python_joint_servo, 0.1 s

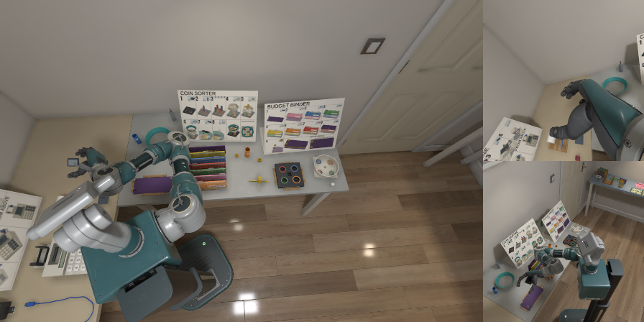R joints 70 17 -56 141 25 -112 142, 434 91 419, 45 78 -43, 84 -54 -10, 73, tips 15 3 124, 24 89 126, 6 92 125, -10 41 66, -21 39 60. Torso joints 710. Base. Camera -178 -208 1151, 38 -25 -89, -54 -84 1
arm.servo_j([1.222, 0.295, -0.975, 2.463, 0.434, -1.960, 2.479])
arm.gripper.move(0.073)
arm.move_thumb(0.015, 0.003, 0.124)
arm.move_index(0.024, 0.089, 0.126)
arm.move_middle(0.006, 0.092, 0.125)
arm.move_ring(-0.010, 0.041, 0.066)
arm.move_little(-0.021, 0.039, 0.060)
torso.move(0.710)
base.move(0.000, 0.000, 0.000)

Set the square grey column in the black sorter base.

arm.servo_j([1.221, 0.354, -1.023, 2.405, 0.385, -1.990, 2.497])
arm.gripper.move(0.053)
arm.move_thumb(0.015, 0.014, 0.124)
arm.move_index(0.024, 0.078, 0.126)
arm.move_middle(0.006, 0.080, 0.125)
arm.move_little(-0.021, 0.039, 0.059)
